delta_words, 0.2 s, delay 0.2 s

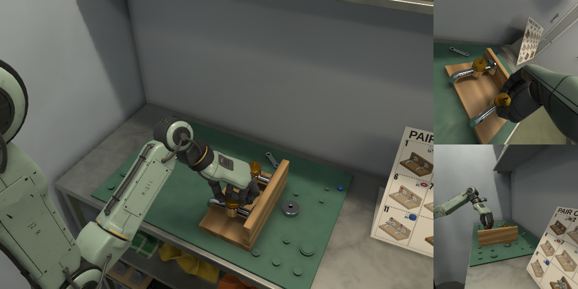R 17 727 613, 0 100 0, 100 0 -2, 33, tips 20 30 149, 31 82 150, 8 82 150, -13 51 67. Base. Camera 841, -2 66 75, 100 3 0

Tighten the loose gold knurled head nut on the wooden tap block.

R right 0 cw 20 open 2t500499500i500501500m500501500r500499500 B500500500
